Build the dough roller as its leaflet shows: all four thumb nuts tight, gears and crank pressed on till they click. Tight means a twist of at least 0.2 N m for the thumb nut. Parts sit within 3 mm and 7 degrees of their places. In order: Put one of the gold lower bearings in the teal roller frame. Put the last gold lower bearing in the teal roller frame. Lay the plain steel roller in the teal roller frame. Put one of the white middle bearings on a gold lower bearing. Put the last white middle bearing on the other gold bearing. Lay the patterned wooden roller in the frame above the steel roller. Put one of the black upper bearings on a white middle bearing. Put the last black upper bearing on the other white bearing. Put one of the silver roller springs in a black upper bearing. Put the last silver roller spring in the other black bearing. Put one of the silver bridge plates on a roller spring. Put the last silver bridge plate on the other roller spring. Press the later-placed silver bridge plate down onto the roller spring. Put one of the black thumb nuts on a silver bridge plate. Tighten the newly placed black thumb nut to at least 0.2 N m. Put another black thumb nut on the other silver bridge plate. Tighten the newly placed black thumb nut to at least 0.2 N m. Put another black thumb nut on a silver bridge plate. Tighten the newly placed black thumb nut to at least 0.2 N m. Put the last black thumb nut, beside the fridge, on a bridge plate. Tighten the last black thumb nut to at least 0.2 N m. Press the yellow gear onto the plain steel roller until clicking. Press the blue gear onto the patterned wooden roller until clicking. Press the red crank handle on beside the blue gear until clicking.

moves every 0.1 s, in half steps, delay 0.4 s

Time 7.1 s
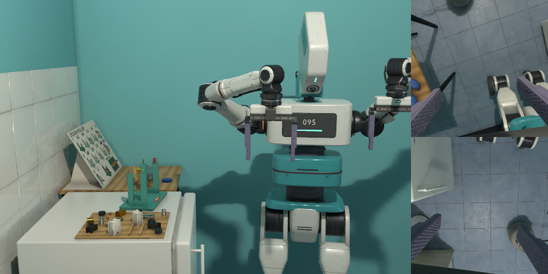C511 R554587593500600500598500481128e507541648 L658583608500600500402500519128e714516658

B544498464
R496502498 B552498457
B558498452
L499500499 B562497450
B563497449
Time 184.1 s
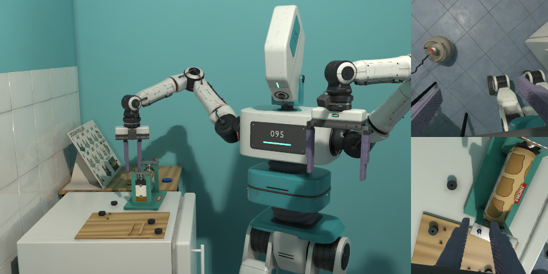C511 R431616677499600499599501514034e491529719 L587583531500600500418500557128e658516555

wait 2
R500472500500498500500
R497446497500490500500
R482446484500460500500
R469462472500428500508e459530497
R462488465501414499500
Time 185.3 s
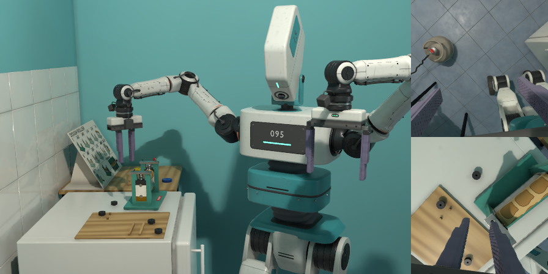C511 R423606670501600499570500571040e482536717 L587583531500600500418500557128e658516555

R460526463499410501500
R460532463499412501500
R464544467500420503500
R469552472501430501500
R473564473500440500500
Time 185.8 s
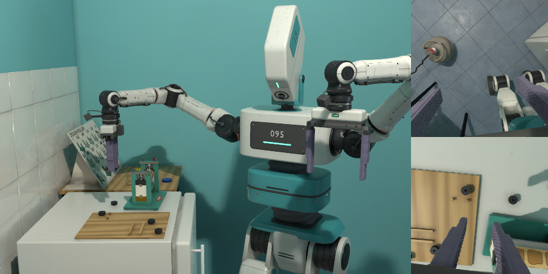C511 R412612659501600500491500600042e467549710 L587583531500600500418500557128e658516555

R480590481499456501500
R486598488500474503500
R493582493
R497556497499498501500
R499528499
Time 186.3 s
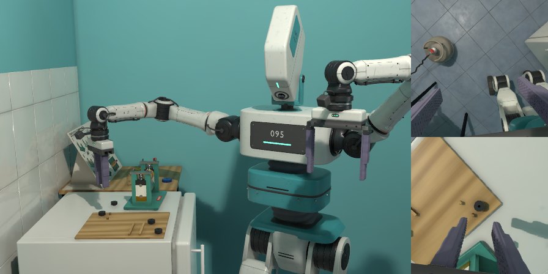C511 R405629652501600500434500575042e459561703 L587583531500600500418500557128e658516555

hold
hold
hold
hold
R500520497
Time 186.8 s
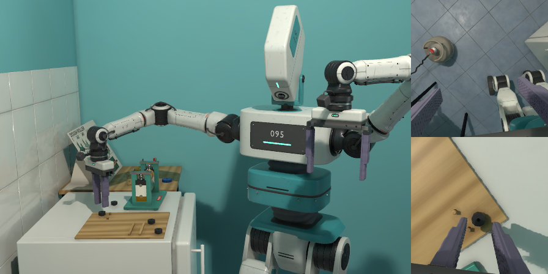C511 R404643652500600500431500572042e458563702 L587583531500600500418500557128e658516555

R502538493500502500500
R502544496
R500538500
R497522500
R499506499
hold
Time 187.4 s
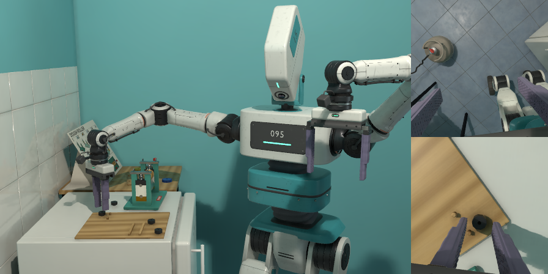C511 R404648651500600500431500573042e457563700 L587583531500600500418500557128e658516555

R501500501500500500460
R501502501500500500460
R500500500500500500460
hold
R500500500500500500475
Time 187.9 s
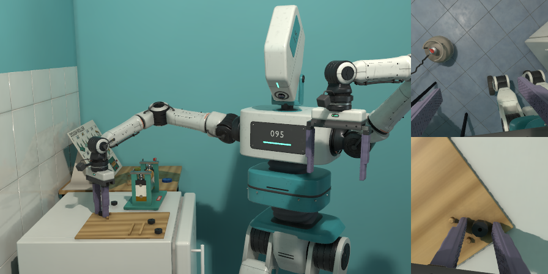C511 R404652651500600500431500573042e457563700 L587583531500600500418500557128e658516555

hold
hold
hold
R500472500
R500442500
R500414500e509500516
